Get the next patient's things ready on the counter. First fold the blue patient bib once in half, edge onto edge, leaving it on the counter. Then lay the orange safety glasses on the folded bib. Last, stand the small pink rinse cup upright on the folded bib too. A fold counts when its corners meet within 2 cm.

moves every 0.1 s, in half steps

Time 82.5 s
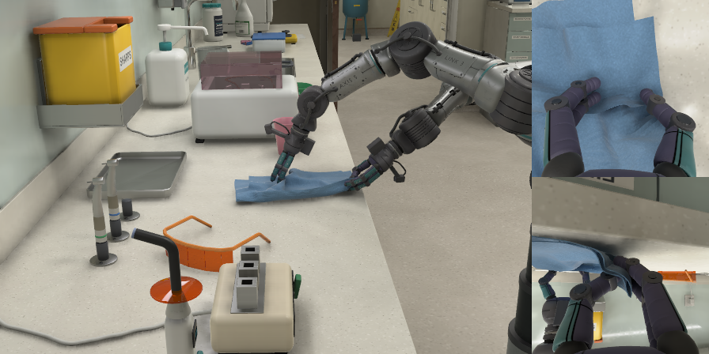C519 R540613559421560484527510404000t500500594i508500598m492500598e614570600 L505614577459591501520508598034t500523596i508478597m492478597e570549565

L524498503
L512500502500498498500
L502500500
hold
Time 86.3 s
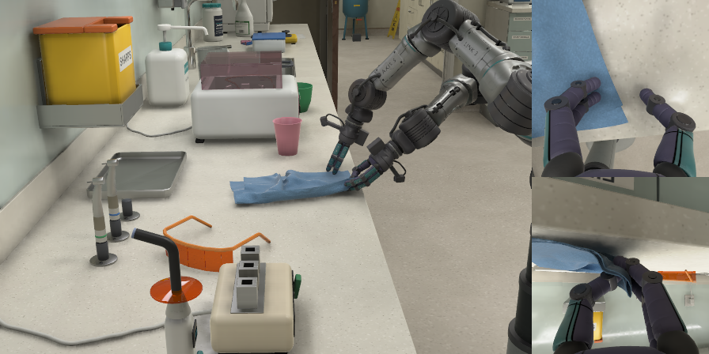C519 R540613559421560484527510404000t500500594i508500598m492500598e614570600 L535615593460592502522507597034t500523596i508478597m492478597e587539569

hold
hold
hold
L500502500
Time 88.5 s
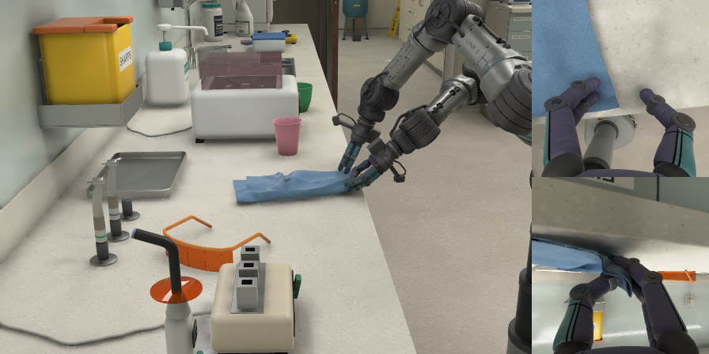C519 R540613559421560484527510404000t500500594i508500598m492500598e614570600 L541615594460592502522507597034t500523596i508478597m492477597e588536568

hold
L500480500500502500500
L492462499500502502500
L470458496503506506500
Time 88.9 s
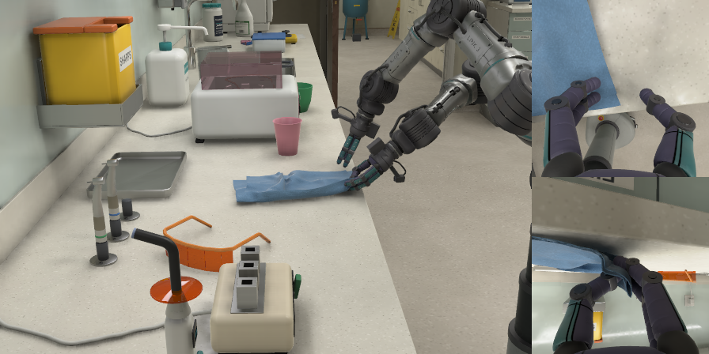C519 R540613559421560484527510404000t500500594i508500598m492500598e614570600 L539610594459591503523507597034t500523596i508478597m492477597e588533567

L444464495508510513500
L426478492512514518500
L416488491511516522500
L413494490513516522500
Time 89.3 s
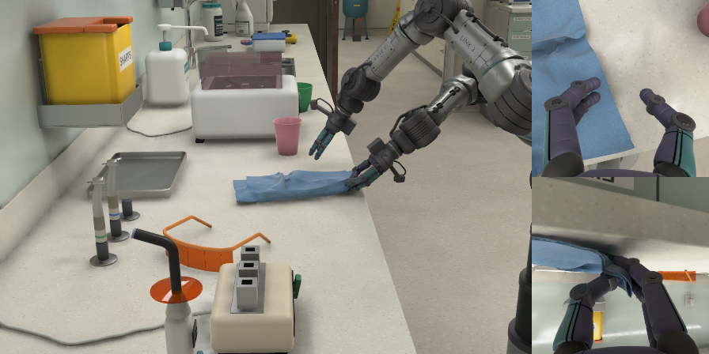C519 R540613559421560484527510404000t500500594i508500598m492500598e614570600 L523606593448584515533503594034t500523596i508478597m492477597e581532564

L413494490513516522500
L413498490513518522500
L413502490511518522500
L416512491511516520500
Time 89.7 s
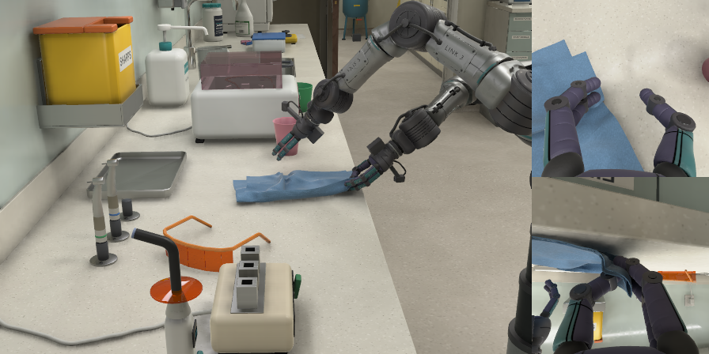C519 R540613559421560484527510404000t500500594i508500598m492500598e614570600 L504606591439574530544501590034t500523596i508478597m492477597e569537558

L422520492511514520500
L437520492510512517500
L454516494506510513500
L474508497
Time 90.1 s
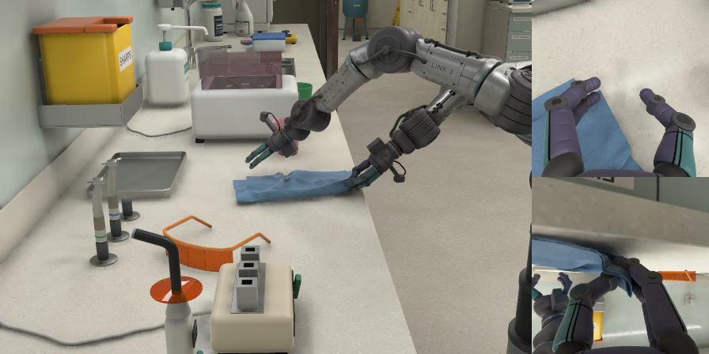C519 R540613559421560484527510404000t500500594i508500598m492500598e614570600 L492609590434565539551500586034t500523596i508478597m492477597e559546553

hold
L500500500502500500500
hold
hold
hold
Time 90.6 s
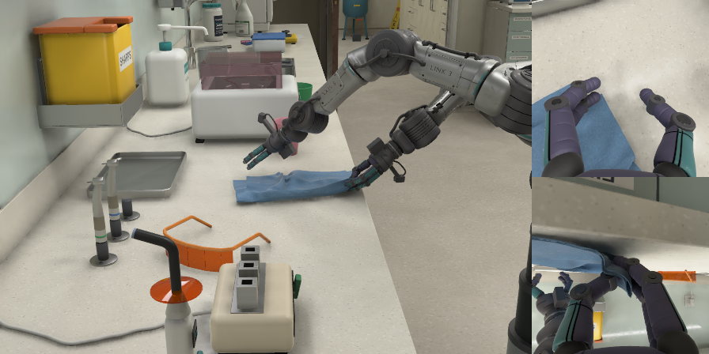C519 R540613559421560484527510404000t500500594i508500598m492500598e614570600 L491610590434564540552500586034t500523596i508478597m492477597e558548552

L500506502
L497514504
L497518504
L498514502
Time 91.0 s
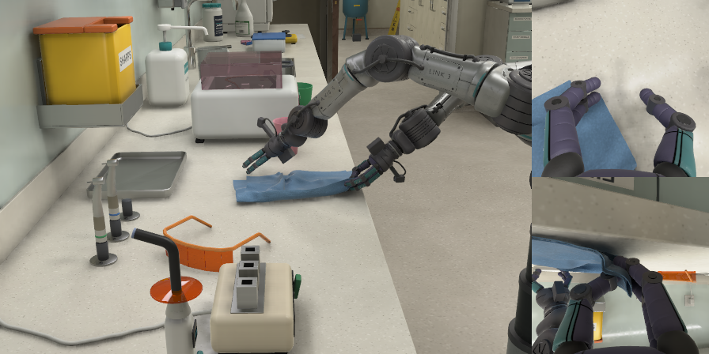C519 R540613559421560484527510404000t500500594i508500598m492500598e614570600 L491613591434564540552500586034t500523596i508478597m492477597e557550552

L500508500
L500506500
L500506500
L500504500
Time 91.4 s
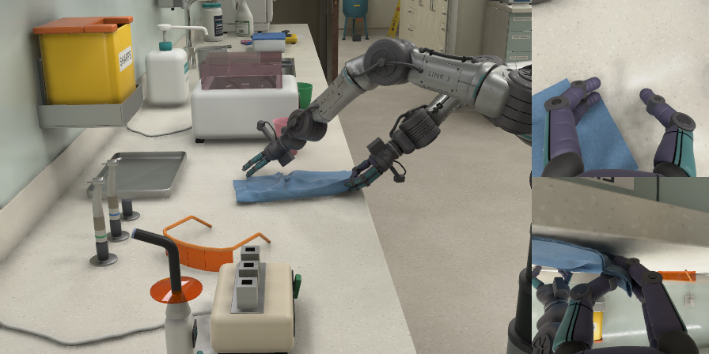C519 R540613559421560484527510404000t500500594i508500598m492500598e614570600 L491614591434564540552500586034t500523596i508478597m492477597e557552553

hold
L502500500
L502502500
L500502500
L498502498
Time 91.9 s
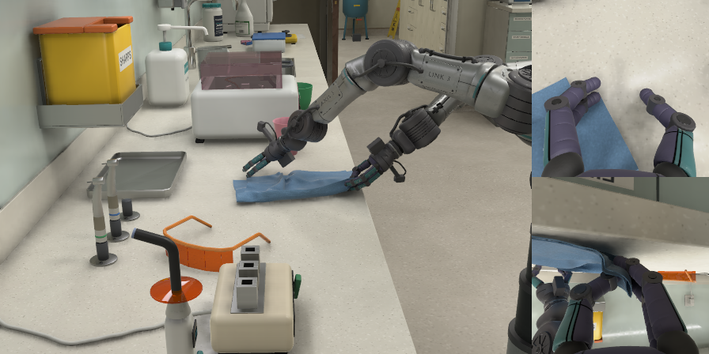C519 R540613559421560484527510404000t500500594i508500598m492500598e614570600 L491614591434564540552500586034t500523596i508478597m492478597e557552553

L494502497
L490502497
L486502496m500499500
L483504494
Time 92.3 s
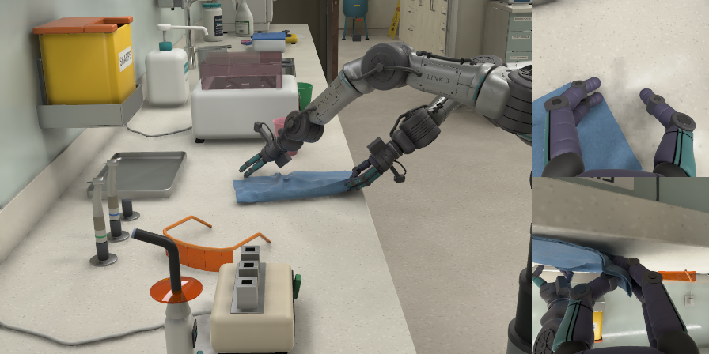C519 R540613559421560484527510404000t500500594i508500598m492500598e614570600 L489615590434564540552500586033t500523596i508478597m492480596e556553551

L481502493
L479502493m500496501
L479502493m500495501
L483504494m500494502
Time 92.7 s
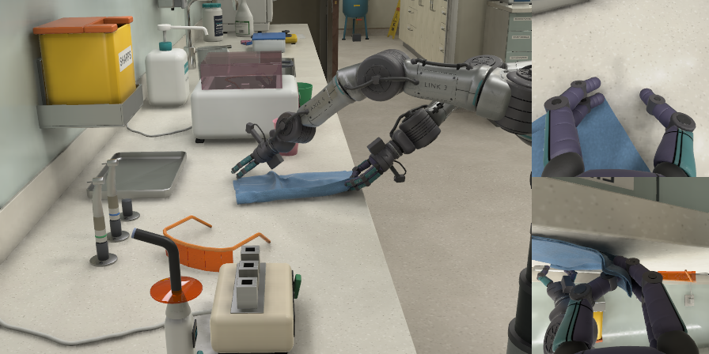C519 R540613559421560484527510404000t500500594i508500598m492500598e614570600 L484615589434564540551500586033t500523596i508478597m492481596e553557548

L485504494m500493502
L489504494
L490504497m500491502
Lm500491502
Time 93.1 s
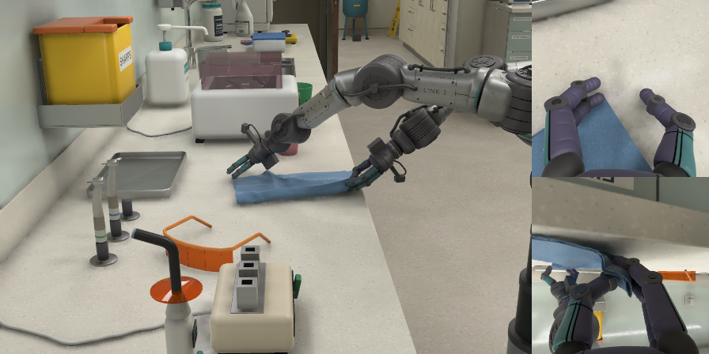C519 R540613559421560484527510404000t500500594i508500598m492500598e614570600 L482615588434564540551500586032t500523596i508478597m492481596e552559546

Lm500490502
hold
Lm500489502
Lm500488502
L496504497
L493504495m500488501
L491504493m500488501
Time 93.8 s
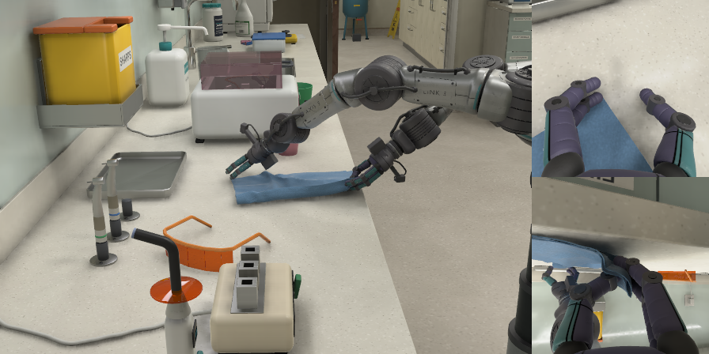C519 R540613559421560484527510404000t500500594i508500598m492500598e614570600 L482614588434564540552500586034t500523596i508478597m492479597e551560545

L491506491
L495504491m500490501
hold
hold
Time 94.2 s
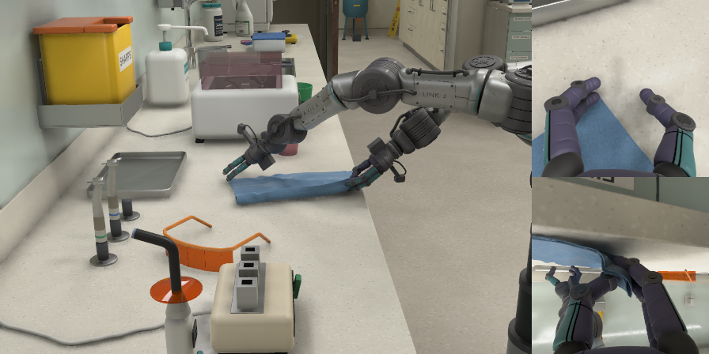C519 R540613559421560484527510404000t500500594i508500598m492500598e614570600 L481614587434564540552500586035t500523596i508478597m492476597e551561544

hold
R500500498t500523480i500476482m500475481 Lm500492501
R501500494498500500500t500507494i500494494m500493493
R501500492496498501500t500484502i500517499m500516499
R501500490496498501500t500474503i500522500m500524499 Lm500493500
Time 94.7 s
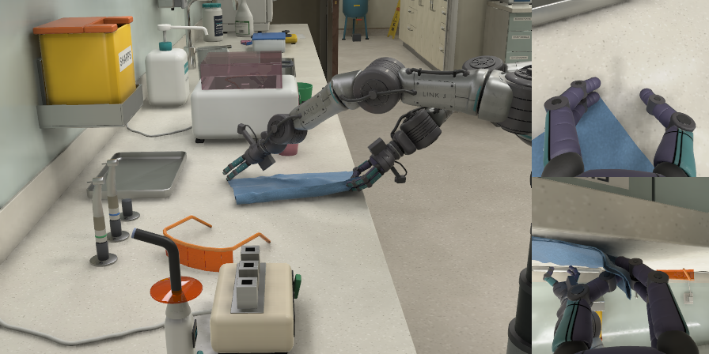C519 R540613558421559483527509404000t500496593i508505596m492506597e614571600 L481614587434564540552500586035t500523596i508478597m492476597e551561544

R504500488496500501500t500470503i500528500m500527499
R504500484494500501500t500481501i500519499m500518499
R504500484494500503500t500494499i500508499m500507499 Lm500494501
R506500483494500503500m500501500
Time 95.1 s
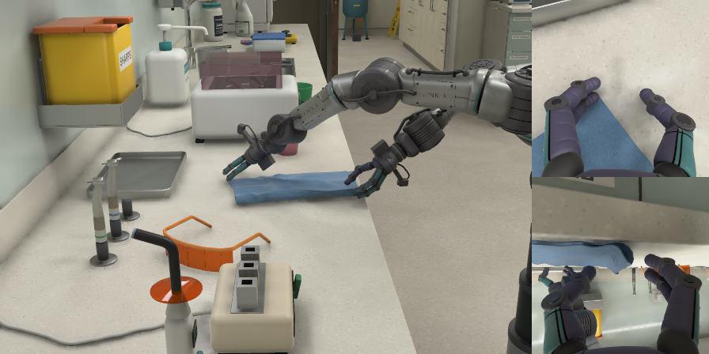C519 R541613555420557480527505404043t500473596i508526596m492527596e614572600 L480614587434564540552500586035t500523596i508478597m492476597e551561544

R506498483492500501500t500502500
R504494484492500501500
R502488486494500501500 Lm500495500
R505480491496500501500m500499500
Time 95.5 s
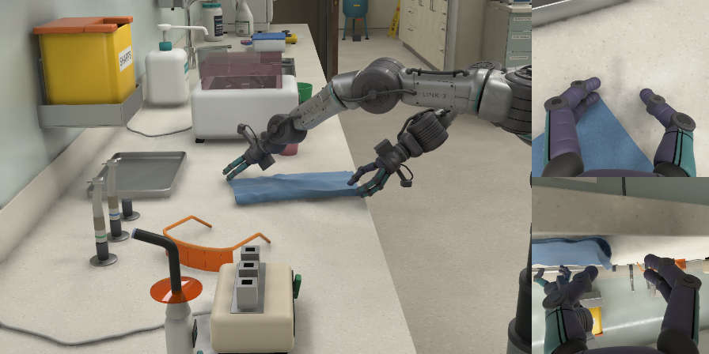C519 R542611551420555477527500404040t500474596i508526596m492526597e614573599 L480614587434564540552500586035t500523596i508478597m492476597e551561544

R520470503498500500500
R536460519501500496500 L500504498m500495501
R554450535503500492500e520460559
R568446547506500489500e531452571 Lm500496501
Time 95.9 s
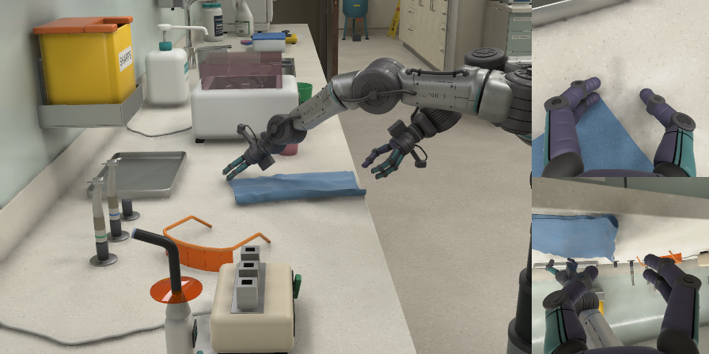C519 R551602556422558478527500404040t500474596i508526596m492525597e616567607 L480614587434564540552500586035t500523596i508478597m492477597e551561544

R575454560506500483500
R576464569507500481500
R577470571507500479500
R577470571507500477500e567446559 L500502498m500496501
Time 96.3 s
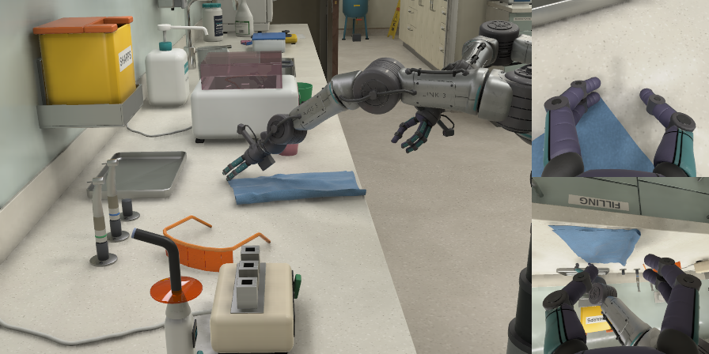C519 R568594571431570481527501404040t500474596i508526596m492525597e627555622 L480614587434564540552500586035t500523596i508478597m492477597e550561544

R577472573507500477500e573454554 L500488498
R577472573507500479500e580458549 L502472498
R577470573509500479500e585464544 L507454491500500500500m500501500
R577472573509500477500 L515446478498500500500m500503499
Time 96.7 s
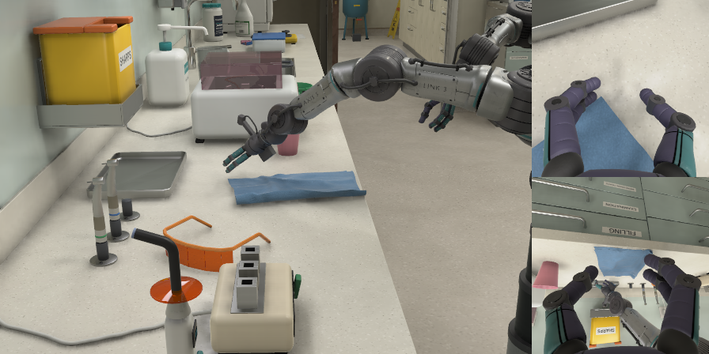C519 R585588587443581486527502404040t500474596i508526596m492525597e644546633 L481608585434564539552500586036t500523596i508478597m492474598e551555543

R575472571507500477500 L523448463496498501500m500504499
R572474566507500479500 L528454453496498501500
R561478557506500483500 L528462453496498501500
R547484543504500486500e553504511 L523472463
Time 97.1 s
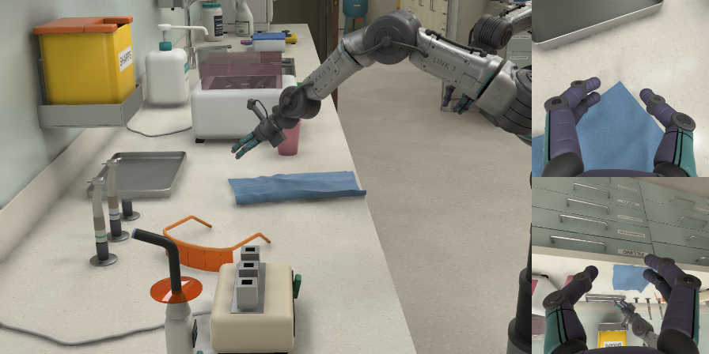C519 R599583600455589490528503404040t500474596i508526596m492525597e662541637 L487599576433565537550503586034t500523596i508478597m492477597e555539540

R525490524 L513484480498500500500
hold
L500500498
hold
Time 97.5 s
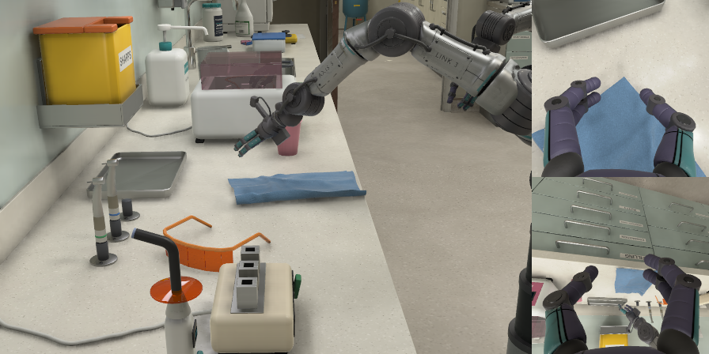C519 R601583602457590490528502404040t500474596i508526596m492525597e665542638 L488598574433565536551503586034t500523596i508478597m492477597e556535539

L501498496t500502500i500498500m500498500
L496490471496498499500t500505500i500494500m500495500
R500500500 L490484442494498501500t500509500i500491500m500491500
L486486411492498501500t500508500i500492500m500492500
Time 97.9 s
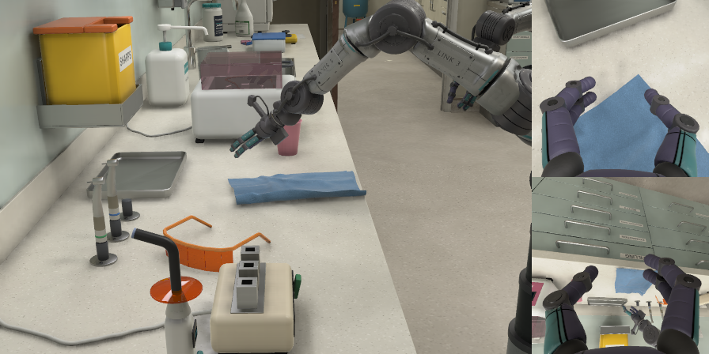C519 R601583602457590490528502404040t500474596i508526596m492525597e665542638 L486595566433566534550506587046t500529596i508472597m492472597e555533535

L482492391492498501500m500494500
L480500380492498501500
L480506378492498503500
L480506376492498503500i500499500
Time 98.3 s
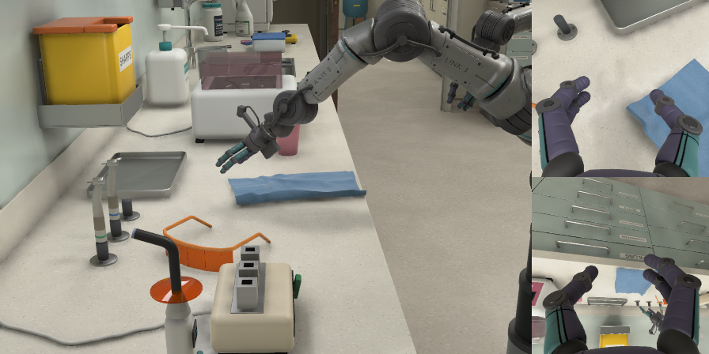C519 R601583602457590490528502404040t500474596i508526596m492525597e665542638 L482596540431567529548512587053t500533596i508468597m492468597e553532517

L480506376492498501500
L480506376492498501500
L480506376490498501500
L480506376490496501500
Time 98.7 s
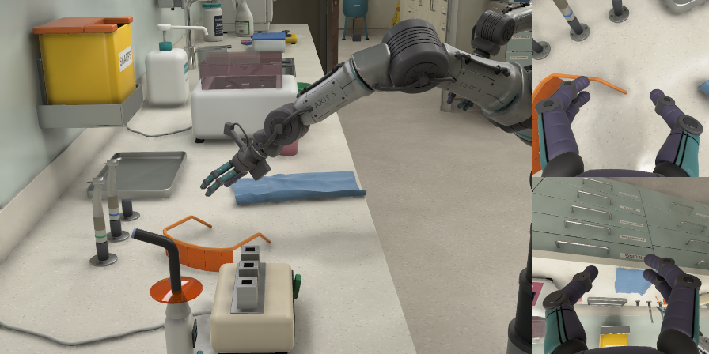C519 R601583602457590490528502404040t500474596i508526596m492525597e665542638 L477597514431568523547518586053t500533596i508468597m492468597e554540495

L480508378492496503500
L481510383492498503500
L484508391492498501500
L486506411e497540492
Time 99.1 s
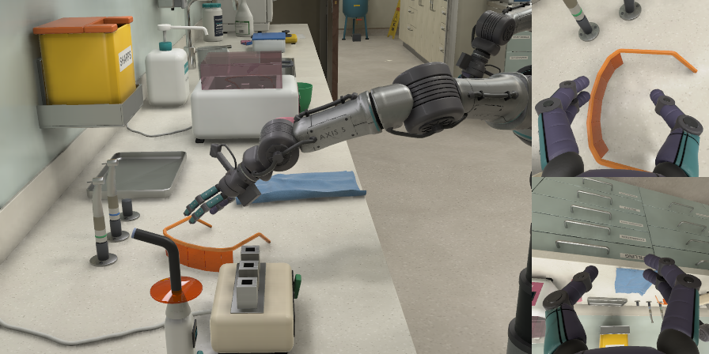C519 R601583602457590490528502404040t500474596i508526596m492525597e665542638 L473599490430569518545523586054t500533596i508468597m492468597e557553482

L488502436496500501500e494530501
L495500465496500501500
hold
L500498498
hold
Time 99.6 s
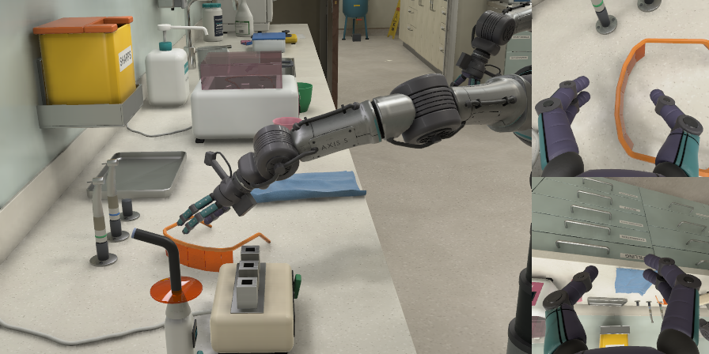C519 R601583602457590490528502404040t500474596i508526596m492525597e665542638 L472599483429569517545525586054t500533596i508468597m492468597e556557482

L500502500
L498518502
L496534501
L496544499
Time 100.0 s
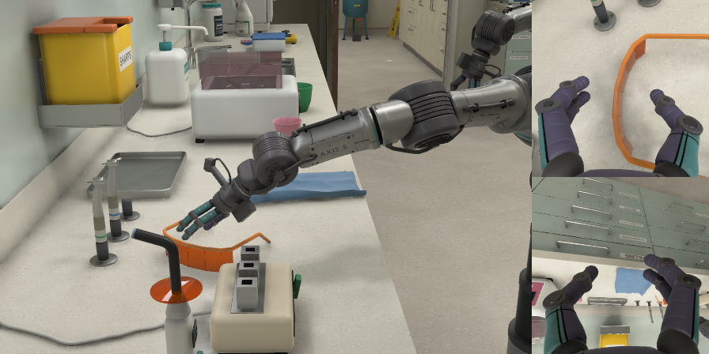C519 R601583602457590490528502404040t500474596i508526596m492525597e665542638 L472603483429569517545525586054t500533596i508468597m492468597e555560483

L498544498
L500540498
L502534498
L502520498
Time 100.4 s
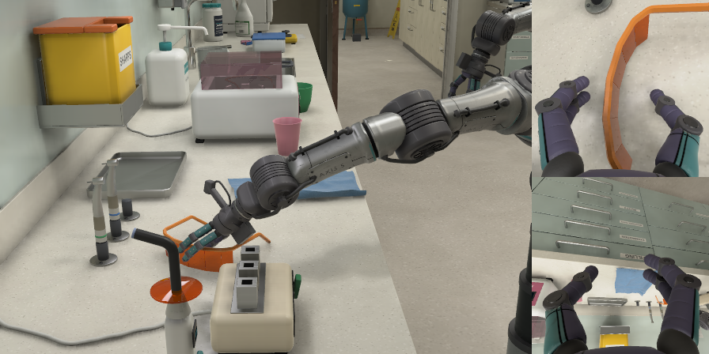C519 R601583602457590490528502404040t500474596i508526596m492525597e665542638 L471612483429568517545525586054t500533596i508468597m492468597e554564486

L500506500
hold
hold
Lt500498500i500502500m500502500
Lt500495500i500505500m500505500
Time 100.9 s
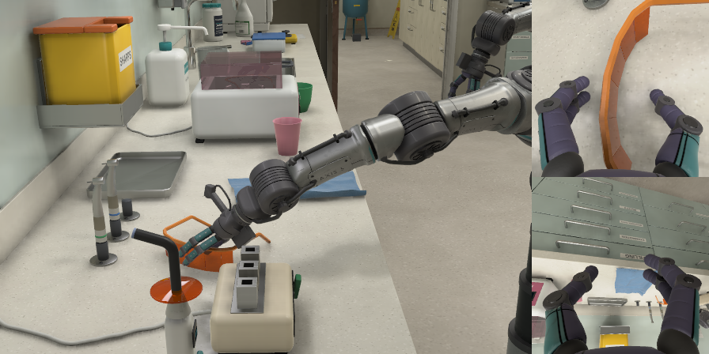C519 R601583602457590490528502404040t500474596i508526596m492525597e665542638 L471612483429568517545525586052t500532596i508469597m492468597e553565486

hold
Li500505500m500505500
Li500505500m500505500
Lt500498500i500505500m500505500
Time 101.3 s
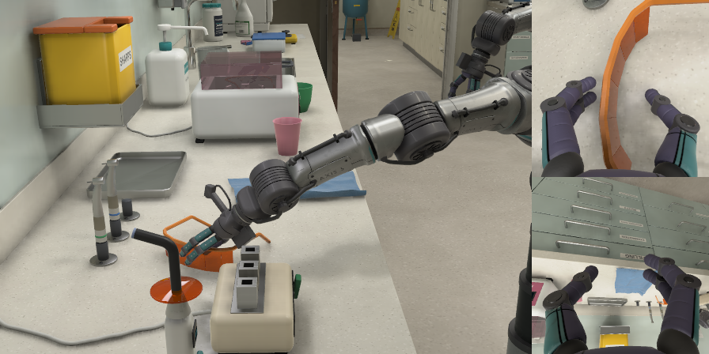C519 R601583602457590490528502404040t500474596i508526596m492525597e665542638 L471612483429569517545525586042t500528596i508474597m492474597e553565486

Lt500495500i500505500m500505500
Li500505500m500505500
Lt500495500i500505500m500505500
Lt500495500i500505500m500505500
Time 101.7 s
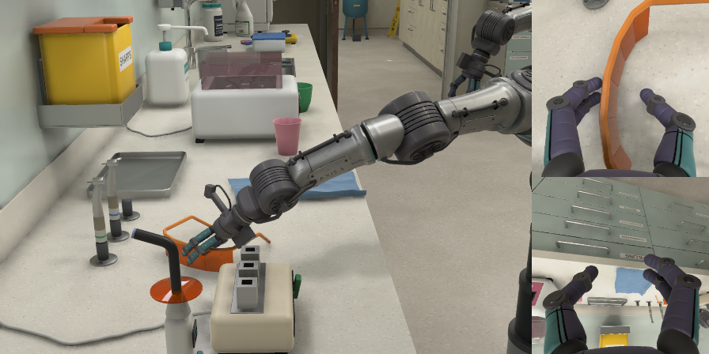C519 R601583602457590490528502404040t500474596i508526596m492525597e665542638 L471612483429569517545525586032t500523596i508480597m492480597e553565486

Lt500495500i500505500m500505500
Lt500495500i500505500m500505500
Lt500495500i500505500m500505500
Lt500497500i500503500m500505500
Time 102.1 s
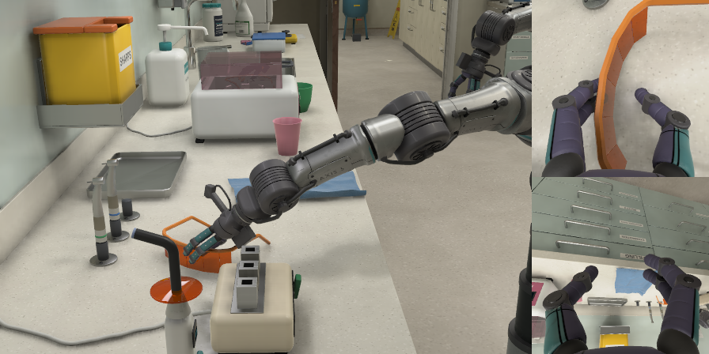C519 R601583602457590490528502404040t500474596i508526596m492525597e665542638 L471612483429569517545525586023t500518596i508483597m492485597e553565486

Lt500501500i500501500m500505500
Lt500498499i500502499m500501499
Lt500493498i500506498m500503498
Lt500488497i500508498m500506498
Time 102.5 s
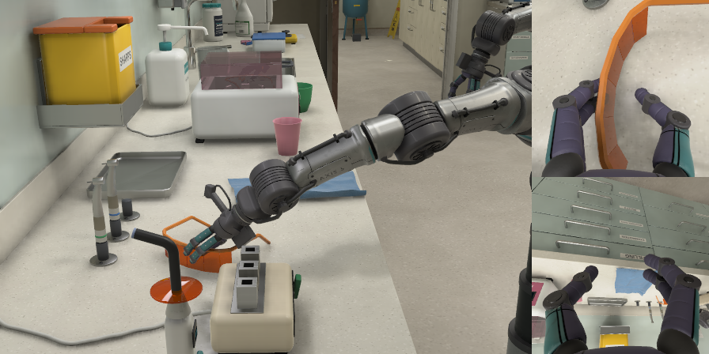C519 R601583602457590490528502404040t500474596i508526596m492525597e665542638 L471612483429569517545525586022t500518596i508484597m492486596e553565486

L500496500t500487496i500510497m500508497
L501480506500502500500
L502462512500504500500m500509497
L504456519500506500500
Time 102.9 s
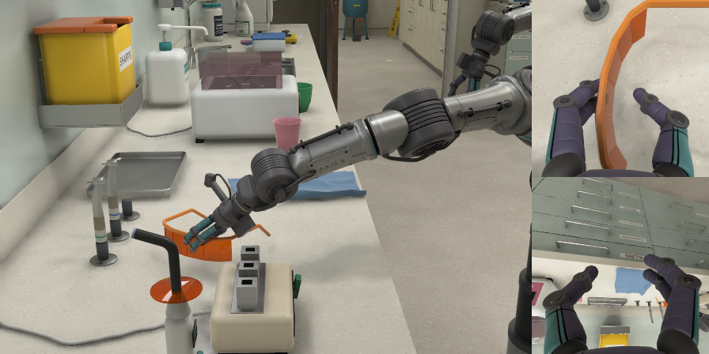C519 R601583602457590490528502404040t500474596i508526596m492525597e665542638 L472607485430569518547525585020t500517596i508485597m492487596e554563484

L505460523500508500500m500508498
L505462525500508500500
L505460525500508500500
L508468543500514500500e503460504
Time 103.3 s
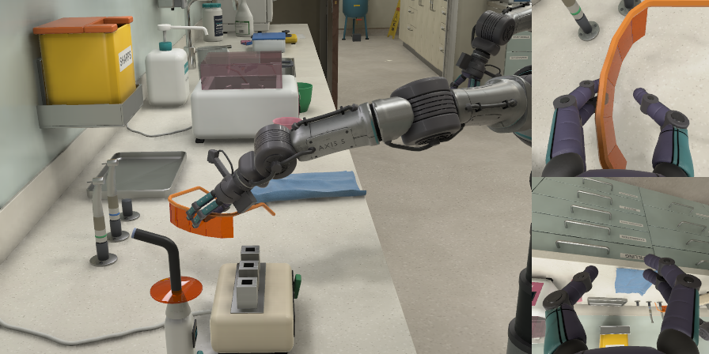C519 R601583602457590490528502404040t500474596i508526596m492525597e665542638 L473599491431569523552525582020t500517596i508485597m492487597e556558482

L516480579500526500500e498456512
L521492602500532500500e496464516
L522500610502534500500e494480517
L522504610502536500500
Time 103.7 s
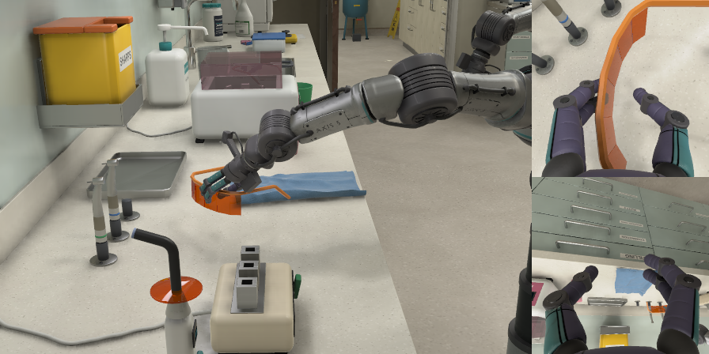C519 R601583602457590490528502404040t500474596i508526596m492525597e665542638 L477598512438569538569525567020t500517596i508485597m492487597e556550485

L522504610500536500500
L522502610500536500500
L522502610500536500500
L520504610500536500500
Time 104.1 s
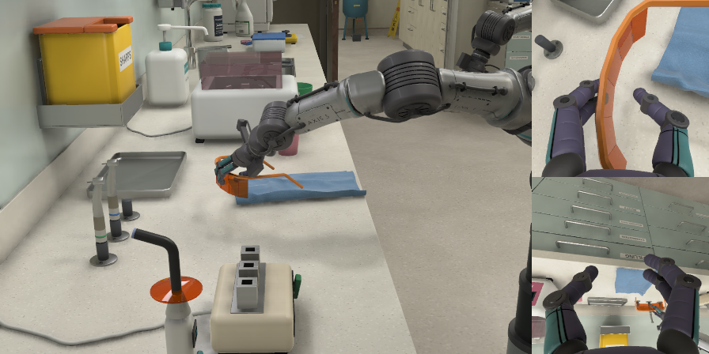C519 R601583602457590490528502404040t500474596i508526596m492525597e665542638 L482599536450569553585525547020t500517596i508485597m492487597e552550492

L520504610502536500500
L520504608502536500500
L520502604500534500500
L518502591500528500500
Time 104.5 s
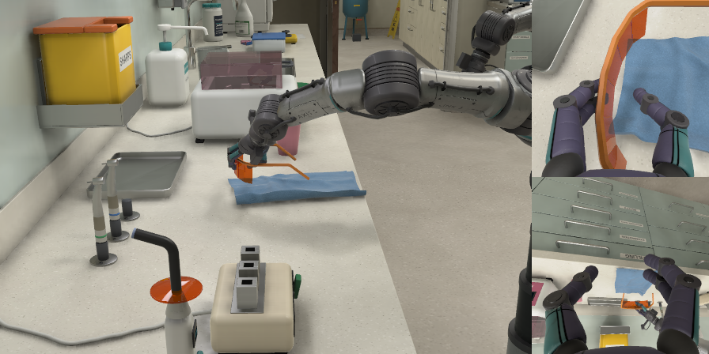C519 R601583602457590490528502404040t500474596i508526596m492525597e665542638 L487600559465569564594525524020t500517596i508485597m492487597e547552503

L513502572500522500500
L508500545500516500500
hold
L502498502
